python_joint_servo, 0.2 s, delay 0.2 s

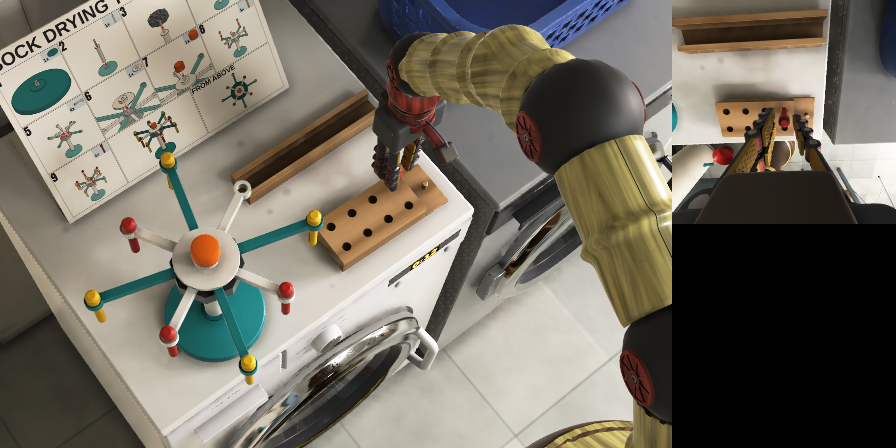R joints 31 35 40 70 0 36 -17, 575 -324 103, 0 0 -100, -24 -97 0, 28. Torso joints 411. Base. Camera 253 343 1496, 22 -35 -91, -78 -62 5
arm.servo_j([0.540, 0.610, 0.692, 1.215, 0.005, 0.626, -0.302])
arm.gripper.move(0.028)
torso.move(0.411)
base.move(0.000, 0.000, 0.000)

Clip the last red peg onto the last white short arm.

arm.servo_j([0.540, 0.608, 0.692, 1.217, 0.005, 0.626, -0.303])
arm.gripper.move(0.013)
